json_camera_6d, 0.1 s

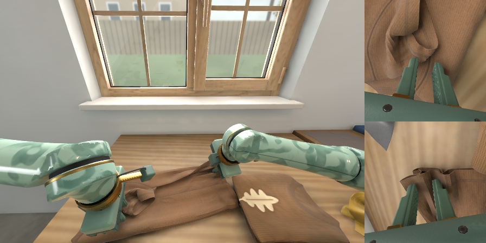R 122 169 462, -11 56 82, 19 82 -54, 22. L -157 230 313, -5 77 63, 19 63 -75, 22. Base. Head 0 26. Camera 1160, 0 -90 -44
{"right": {"position": [0.122, 0.169, 0.462], "rotation": [0.975, -0.099, 0.197, 0.193, 0.820, -0.539], "gripper": 0.022}, "left": {"position": [-0.157, 0.230, 0.313], "rotation": [0.981, -0.082, 0.178, 0.189, 0.631, -0.752], "gripper": 0.022}, "base": [0.000, 0.000, 0.000], "head": [-0.002, 0.450]}

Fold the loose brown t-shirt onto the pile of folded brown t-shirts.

{"right": {"position": [0.124, 0.159, 0.449], "rotation": [0.975, -0.097, 0.199, 0.197, 0.789, -0.582], "gripper": 0.022}, "left": {"position": [-0.156, 0.216, 0.305], "rotation": [0.981, -0.085, 0.176, 0.191, 0.609, -0.770], "gripper": 0.022}, "base": [0.000, 0.000, 0.000], "head": [-0.003, 0.450]}
